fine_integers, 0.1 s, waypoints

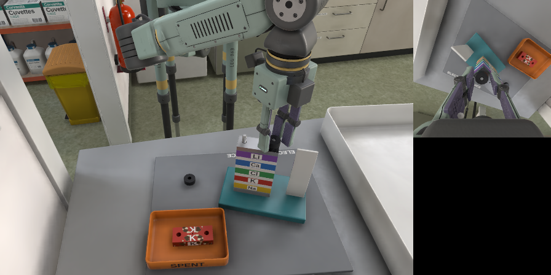R 750 178 186, 0 0 -100, 56 -83 0, 34. Base. Camera 1163 66 559, -74 -2 -67, -1 100 -2
74963,17790,18595,-30041,-9121,4,3403,0,0,0

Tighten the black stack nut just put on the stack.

74980,17766,18577,-29997,-9299,-4,1408,-2,-36,7
